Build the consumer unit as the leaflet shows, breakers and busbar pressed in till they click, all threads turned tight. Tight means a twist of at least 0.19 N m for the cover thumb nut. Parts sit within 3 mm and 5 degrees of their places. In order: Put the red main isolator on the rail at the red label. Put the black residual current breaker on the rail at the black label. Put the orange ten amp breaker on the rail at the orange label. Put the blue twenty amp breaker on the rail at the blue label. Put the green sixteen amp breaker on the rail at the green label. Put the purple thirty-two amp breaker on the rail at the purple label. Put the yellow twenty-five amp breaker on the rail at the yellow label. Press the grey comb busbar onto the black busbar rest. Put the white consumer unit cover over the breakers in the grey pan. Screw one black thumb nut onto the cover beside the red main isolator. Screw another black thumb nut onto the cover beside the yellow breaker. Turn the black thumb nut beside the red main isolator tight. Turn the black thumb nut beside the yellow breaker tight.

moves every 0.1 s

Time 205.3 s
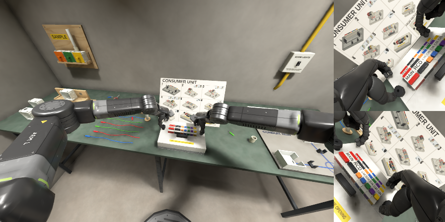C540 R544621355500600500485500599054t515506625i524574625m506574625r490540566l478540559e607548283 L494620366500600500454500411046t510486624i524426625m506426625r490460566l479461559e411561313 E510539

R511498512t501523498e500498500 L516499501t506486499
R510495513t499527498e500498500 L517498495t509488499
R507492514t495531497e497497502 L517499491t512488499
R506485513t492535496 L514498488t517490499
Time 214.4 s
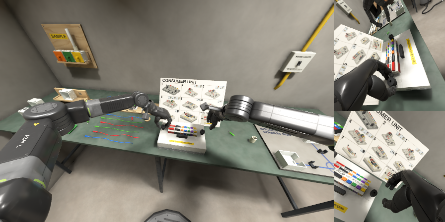C540 R554603345494600503516498599031t515524624i523570625m506570625r490540565l479539560e620550269 L493620357500600499402500479024t516473624i524434625m506434624r490458556l478458551e407561310 E510539

R554472475506500514500 L501498499501494500500
R549478477505500512500 L500499499501483500500t500501500i500498500m500499501r500500503l500500503
R541480480504500510500 L499499499500472500500t500501500r500501503l500501503e492493497
R534482484504500509500 L499499499500464500500m500498501
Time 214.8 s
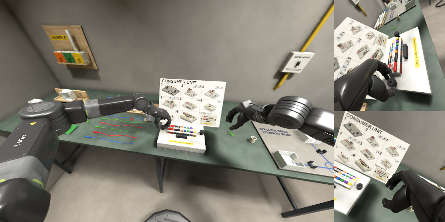C540 R573594337477597511517493598031t515524624i523570625m506570625r490540565l479539560e632552245 L493621357499600500406499465027t515474624i524432625m506433624r490458558l478459553e404559310 E510539

R526486488503500507500 L499500499500461500500r500502504l501502503
R520488491503500505500 L499498500500459500500t500501500r500502504l501502503
R512493494501500503500 L500499500500456500500m501499500l500500502
L499499500501452500500r500500502l500500502
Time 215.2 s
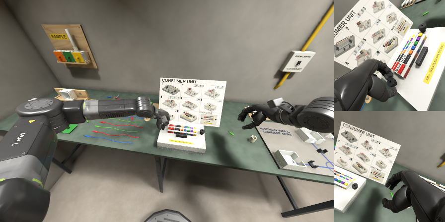C540 R583588332469594515518491598031t515524624i523570625m506570625r490540565l479539560e635552233 L493620357499600499436499423029t515475624i524431625m506431625r490461563l479461556e405558311 E510539

R500499499 L500498500501449500500r500500502
R499499500500500500500 L499498500501448500500l500500502
L499499500500449500500r500499501l500500502
R499499499 L499499499500450500500r500499501e541507513
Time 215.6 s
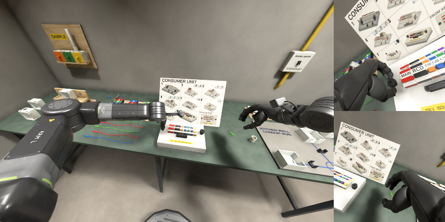C540 R584587332468594514518491598031t515524624i523570625m506570625r490540565l479539560e635552233 L493620357500600500499500400030t515476624i524431625m507431625r490461565l478461558e417561315 E510539

L499499499500465501500
L499499498500483501500
hold
hold
